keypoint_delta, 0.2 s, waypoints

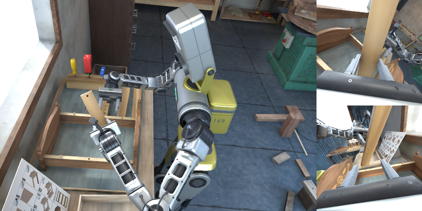R -134 913 959, 2 11 -99, -100 -1 -2, 66. L -144 881 830, -29 43 86, 85 -29 43, 49. Base. Camera 1166, 7 67 74, 99 -11 0

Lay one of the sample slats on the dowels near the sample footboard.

R508504488500472499500474499 L497492509522459508527440541 B499500500
